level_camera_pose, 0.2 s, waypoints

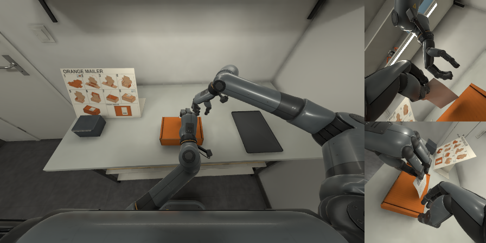R 103 470 426, 17 98 -4, -95 18 25, 24, tips 16 27 124, 25 67 125, 6 67 125, -14 67 121. L 24 445 373, -19 57 80, -15 79 -60, 0, tips 17 -43 121, 24 -53 124, 6 -55 123, -13 -51 119. Base. Head 0 52. Camera 1445, 0 79 62, 100 0 0
R526617357517598496405518525024t500500500i500500500m500500500r500500500 L506611343481557580485579440000t500500500i500500500m500500500r500500500 B500500500 E500500

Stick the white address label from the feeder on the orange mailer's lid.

R525618357 L506612344482558580488579440000t505481492i499516492m500508496r500501500 E497496
